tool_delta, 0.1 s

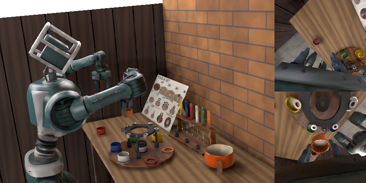R -103 582 1740, -22 97 12, -48 0 -88, 56. L -250 527 1988, 0 100 0, 87 0 -49, 71. Base. Camera 803, -2 27 96, 100 8 0

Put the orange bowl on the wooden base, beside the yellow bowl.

R550500486500500500490
